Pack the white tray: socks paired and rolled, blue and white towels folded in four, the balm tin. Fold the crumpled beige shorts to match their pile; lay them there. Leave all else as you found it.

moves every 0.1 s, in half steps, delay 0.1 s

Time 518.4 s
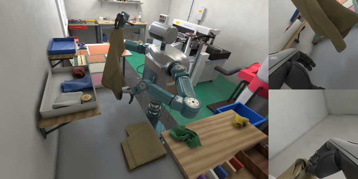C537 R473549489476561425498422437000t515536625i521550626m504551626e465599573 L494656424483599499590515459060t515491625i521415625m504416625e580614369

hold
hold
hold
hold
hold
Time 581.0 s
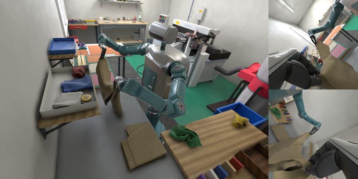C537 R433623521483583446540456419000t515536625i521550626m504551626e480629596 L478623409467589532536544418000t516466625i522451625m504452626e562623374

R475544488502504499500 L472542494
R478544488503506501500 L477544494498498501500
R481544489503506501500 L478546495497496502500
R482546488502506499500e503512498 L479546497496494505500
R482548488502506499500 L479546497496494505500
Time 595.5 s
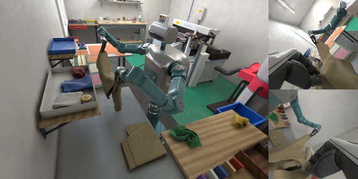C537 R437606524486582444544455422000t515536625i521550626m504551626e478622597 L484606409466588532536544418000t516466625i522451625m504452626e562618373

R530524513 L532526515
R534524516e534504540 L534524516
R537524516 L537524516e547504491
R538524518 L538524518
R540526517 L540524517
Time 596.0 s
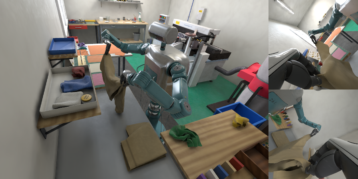C537 R446613528486582444544455422000t515536625i521550626m504551626e487624608 L492613413466588532536544418000t516466625i522451625m504452626e574621371

R540526517 L540526517
R540526517 L540526517
R539528515 L537528516
R538530513 L537530516
R537530512 L534530516499500498500
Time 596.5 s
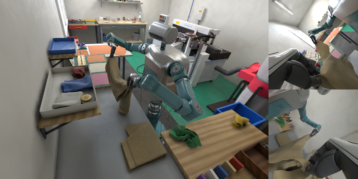C537 R457620532486582444544455422000t515536625i521550626m504551626e499622618 L503620418466588532536544418000t516465625i522451625m504452626e588620370

R535532513502500496500 L532530515499500496500
R532534512504500492500 L530534513500500493500
R528536510506498491500 L528536513500500493500
R528538510508498490500e521520503 L528538513500500493500
R528540510506500491500e526522502 L528538513499500491500
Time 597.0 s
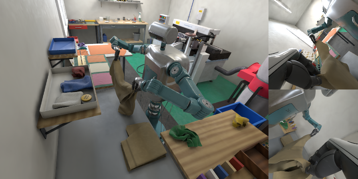C537 R465629535490584447542455421000t515536625i521550626m504551626e507630619 L511630422470590532538542418000t516466625i522451625m504452626e599615370

R530540509506500491500 L528540513499500491500
R527542508506498491500 L526542514499500491500
R526544507506498491500 L525544512499498491500
R526546507505500489500 L525546512500498493500
R524542508506500491500 L524544511500500493500
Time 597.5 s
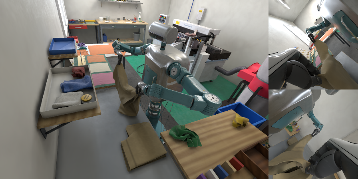C537 R473641538497587451539456419000t515536625i521550626m504551626e514638619 L518641426477592531542538418000t516466625i522451625m504452626e606605371

R515526504 L514526507
L506508501499500498500
hold
hold
R501500502501500497500
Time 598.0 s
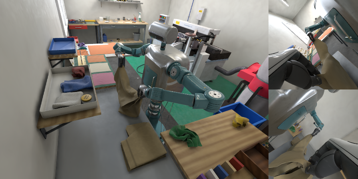C537 R476646538500588453537457418000t515536625i521550626m504551626e516639619 L521646427479593531543537418000t516466625i522451625m504452626e606603372

hold
R500500500500500500500
hold
R500498500 L500500500
hold
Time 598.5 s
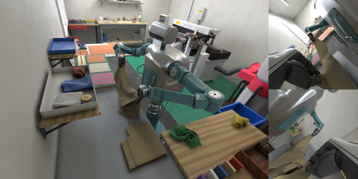C537 R476646538500588453537456418000t515536625i521550626m504551626e516639619 L521646427479593531543537418000t516466625i522451625m504452626e606603372

hold
hold
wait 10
R498500501
R494500499 L496500498 B498500500
R491500497 L491500497 B496500500
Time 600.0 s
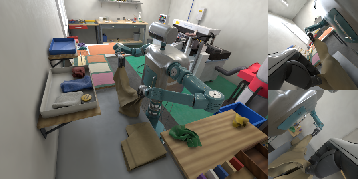C537 R476646538500588453537456418000t515536625i521550626m504551626e516639619 L520646427479593531543537418000t516466625i522451625m504452626e606604372

R488498496 L488498496 B493500500
R484498494 L484498494 B491500500
R481498493 L480498492 B489500500
R477500491e478482500 L476500489 B488500500
R475500490e476478499 L473500489 B487500500
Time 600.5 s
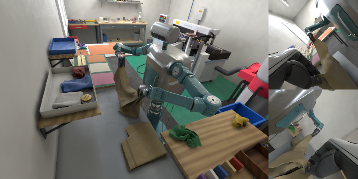C537 R476646538501588453537456418000t515536625i521550626m504551626e516636621 L520646427479593531543537418000t516466625i522451625m504452626e607615373

R472498490 L473500489 B486500500
R472498490 L472498490e471528500 B485501500
R472500490 L472498490 B485501500
R472500490 L473500489 B486500500
R472498490 L473500489 B486500500
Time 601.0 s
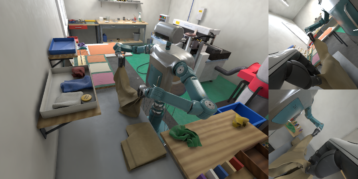C537 R476646538501588453537456418000t515536625i521550626m504551626e517632622 L521646427479593531543537418000t516466625i522451625m504452626e606623376

R475498490 L475498490 B487500500
R480500492 L480500492 B489500500
R483500492 L483500492 B491500500
R485500496 L484498494 B493500500
R489500498 L491500497 B495500500
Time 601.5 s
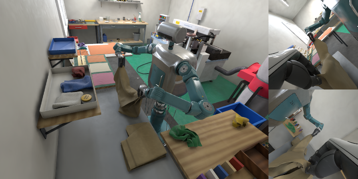C537 R476646539500588453537456418000t515536625i521550626m504551626e517633620 L521646427479593531543537418000t516466625i522451625m504452626e606627379

R494500499 L496500498
hold
hold
hold
hold
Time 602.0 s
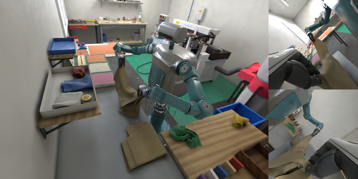C537 R476646538500588453537456418000t515536625i521550626m504551626e517634620 L520646427479593531543537418000t516466625i522451625m504452626e606628379

hold
L500500500
R503506501 L503506501
R511518502503502498500 L509518503498500497500
R518530502505502497500 L516530506497498495500
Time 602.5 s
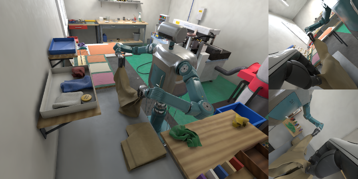C537 R477648539501589454536457417000t515536625i521550626m504551626e518634621 L521648427480593530543536417000t516466625i522451625m504452626e607628379

R520534501505502497500 L519536507497498495500
R520536501505504497500 L519536507495498496500
R518536502508504497500 L519534507495500496500
R518536502508502497500 L516534506497500495500
R514536500505502497500 L515536504497500495500
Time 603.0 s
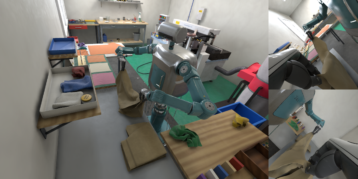C537 R482658539502591459533461414000t515536625i521550626m504551626e523635623 L526657429483595527546531417000t516466625i522451625m504452626e611627380

R514536500505504497500 L513536506497498495500
R514536500507504496500 L513536506497498495500
R513536498507502496500 L513536506495498496500
R511536498506502498500 L512536507
R509536499504504499500e507500503 L511536505496498498500
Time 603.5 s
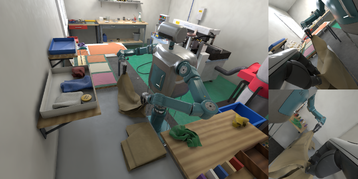C537 R485667539504593464530464411000t515536625i521550626m504551626e526637624 L530667430486596523548527417000t516466625i522451625m504452626e614628380

R509538499504504499500 L511538505496498498500
R509538496506502498500 L511538505496498498500
R509538496506502498500 L509538506496500498500
R508536497503504498500 L509538506496500498500
R508538497503504498500 L509538506495498496500
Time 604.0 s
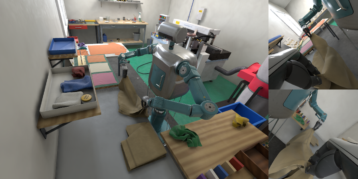C537 R488678538504594468526468409000t515536625i521550626m504551626e528639624 L532678432488597520549523416000t516466625i522451625m504452626e615630381

R507538496506502498500 L507538507495498496500
R507538496506502498500 L507538507496498498500
R506538494506502498500 L506538506494498499500
R504538495504504499500 L506538506
R502532496504504499500 L503534505496498498500
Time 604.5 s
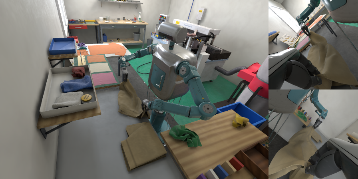C537 R489687537505596472524471407000t515536625i521550626m504551626e528642622 L534687433490598516551519416000t516466625i522451625m504453626e615633382

R503518498
L500504500
R500500500
hold
L500500500
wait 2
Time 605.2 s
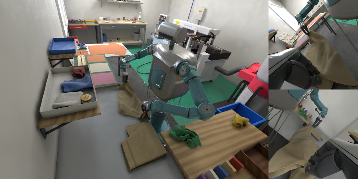C537 R490691537505596473523473407000t515536625i521550626m504551626e529644621 L534691433491599514552517416000t516466625i522451625m504453626e615635383

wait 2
R482500488500502500500 L497480499
R465500475503504501500 L493458497500498500500
R461500470503506501500 L492450496
R464500471503506501500 L492452496500496500500
R468500473504506502500 L493454497
